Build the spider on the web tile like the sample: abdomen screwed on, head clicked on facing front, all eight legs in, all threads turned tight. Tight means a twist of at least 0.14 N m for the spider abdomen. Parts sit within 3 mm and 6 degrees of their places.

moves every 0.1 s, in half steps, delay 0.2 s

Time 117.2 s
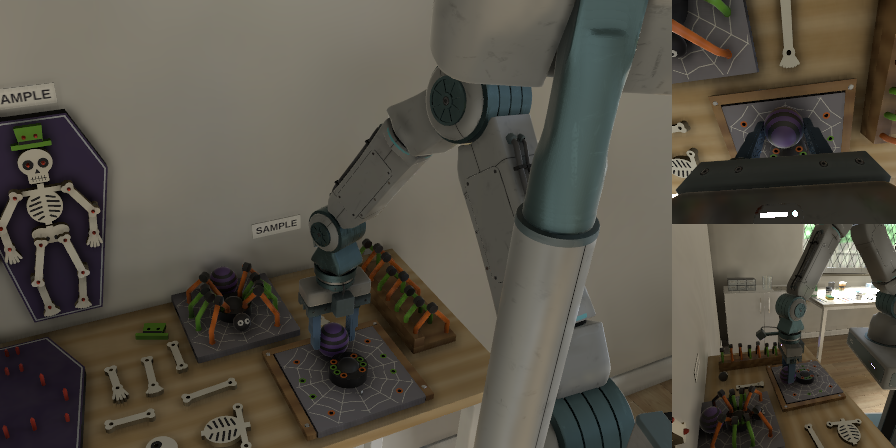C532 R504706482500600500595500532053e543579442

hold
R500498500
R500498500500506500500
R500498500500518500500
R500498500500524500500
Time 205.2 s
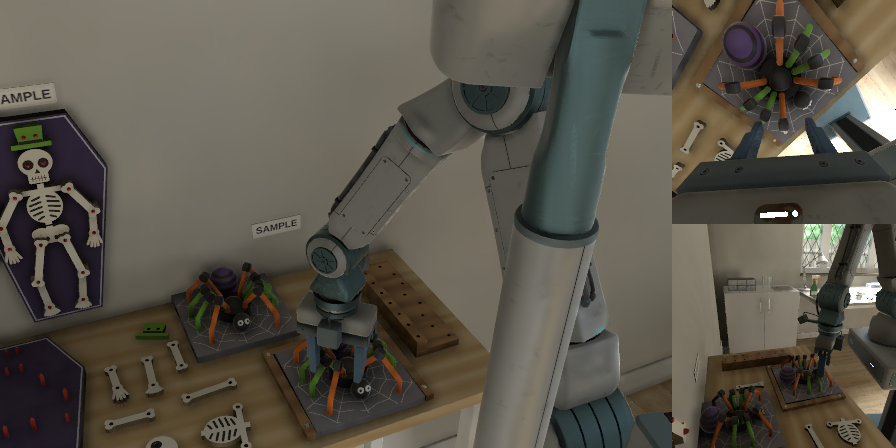C532 R505697454502600500595498468060e547567425

R500486500
R500462500
R499438497501496503500
R493420491502484505500
R485418482507472509500
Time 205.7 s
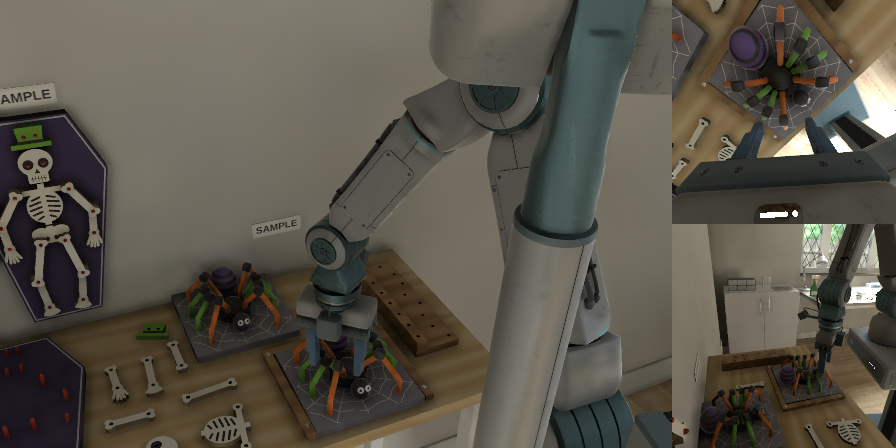C532 R505690454501600500595499468060e551564419

R474428471512458513500
R468440465514448514500
R466446466519442513500
R468450467519444513500
R469452467519448511500
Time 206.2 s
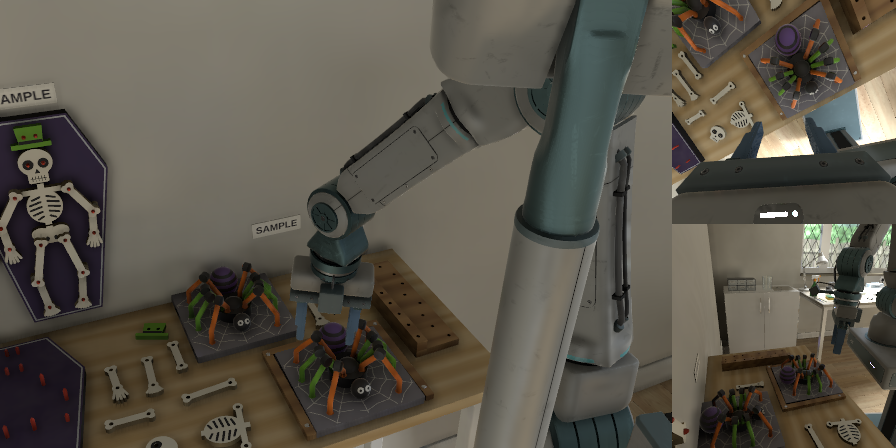C532 R498672447489599509599511507060e558558398

R472458472518456509500
R480472480514468507500
R490482488509480505500
R494490493506488502500
R495494496502494501500
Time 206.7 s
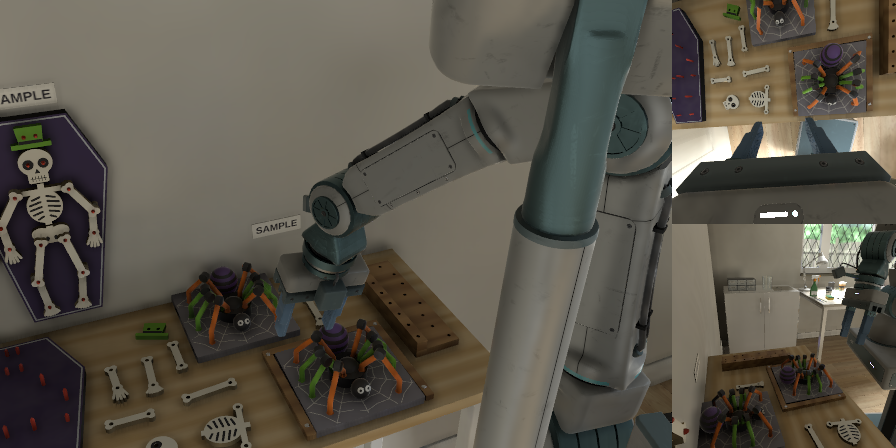C532 R492662440476596517590515542060e562556383

hold
R500498500500498500500
hold
hold
hold
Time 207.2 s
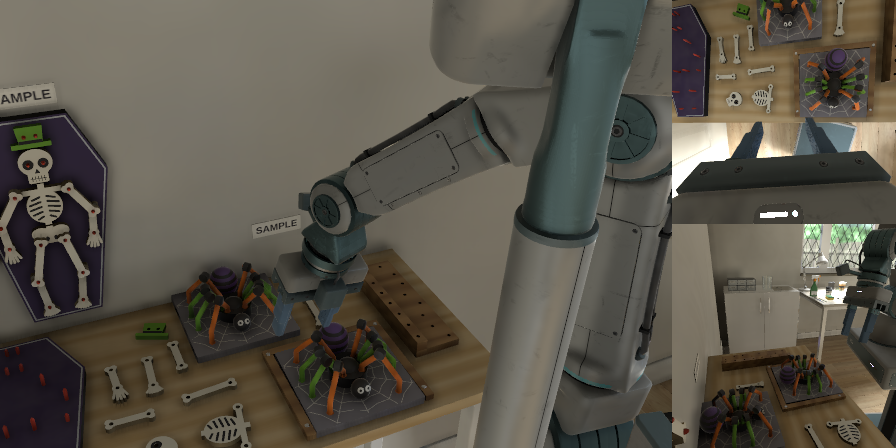C532 R492661440476596517588514546060e563556382

hold
hold
hold
hold
hold
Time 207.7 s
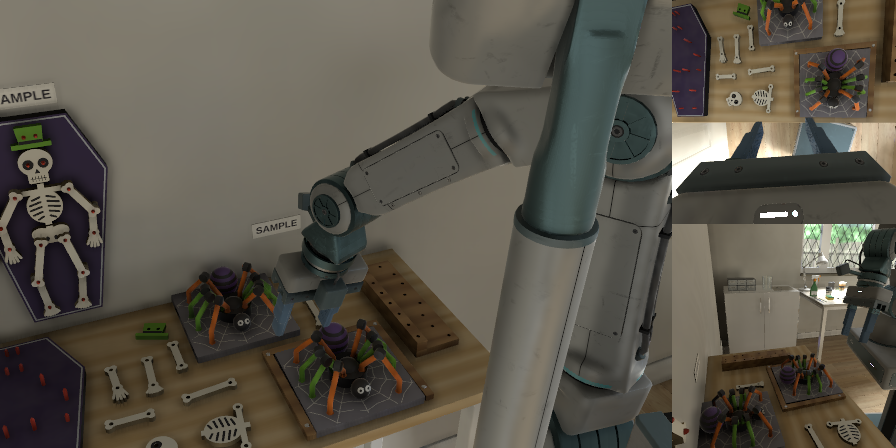C532 R492661440476596517588514545060e563556382

hold
hold
hold
hold
hold
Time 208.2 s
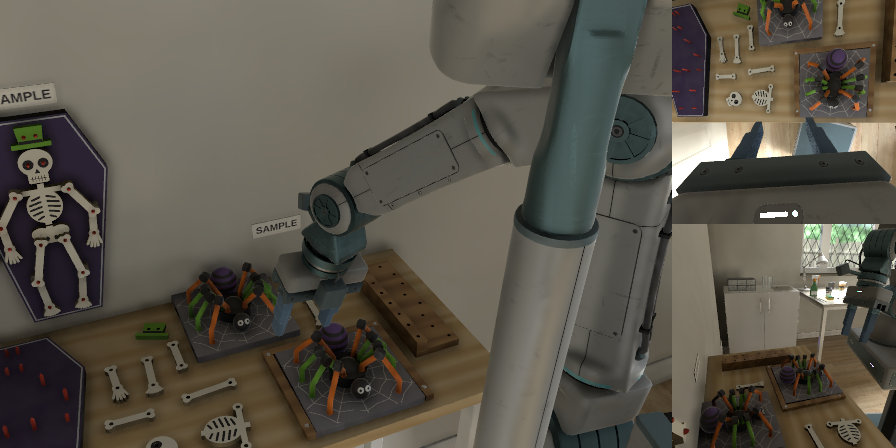C532 R492661440476596517588514545060e563556382

done
